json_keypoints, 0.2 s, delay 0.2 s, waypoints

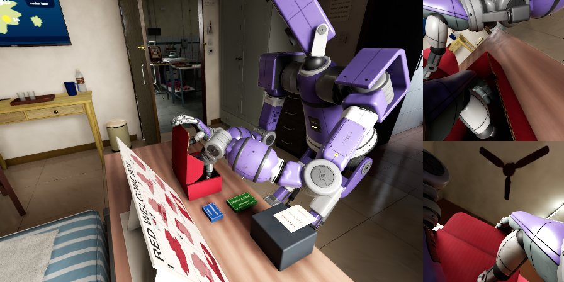R 577 -121 948, 96 24 -15, 14 4 99, 81, tips 15 1 124, 21 101 123, 4 94 125, -12 96 121. L 524 -62 778, 14 0 -99, -9 100 -2, 51, tips 15 -14 124, 21 -80 125, 4 -80 125, -12 -81 122. Base. Camera 762 561 1254, -37 -82 -43, -91 42 -2
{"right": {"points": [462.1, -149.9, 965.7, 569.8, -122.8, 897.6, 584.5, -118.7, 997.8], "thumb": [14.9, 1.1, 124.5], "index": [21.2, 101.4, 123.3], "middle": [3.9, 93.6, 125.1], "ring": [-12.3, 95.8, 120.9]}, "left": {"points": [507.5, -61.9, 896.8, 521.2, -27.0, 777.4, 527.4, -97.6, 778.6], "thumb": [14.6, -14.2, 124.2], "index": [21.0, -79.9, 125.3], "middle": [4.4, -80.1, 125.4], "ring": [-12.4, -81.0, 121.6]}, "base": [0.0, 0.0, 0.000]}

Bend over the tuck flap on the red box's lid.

{"right": {"points": [451.0, -149.5, 961.1, 549.6, -124.9, 883.4, 575.0, -118.9, 968.2], "thumb": [15.0, 1.6, 124.1], "index": [20.4, 76.7, 126.1], "middle": [4.0, 93.0, 125.4], "ring": [-12.3, 90.0, 122.1]}, "left": {"points": [508.8, -59.4, 885.2, 521.0, -20.5, 765.8, 527.8, -97.9, 766.6], "thumb": [16.6, -7.2, 125.1], "index": [21.9, -79.9, 125.9], "middle": [4.4, -80.2, 125.5], "ring": [-12.4, -80.9, 121.5]}, "base": [0.2, 0.5, 0.000]}
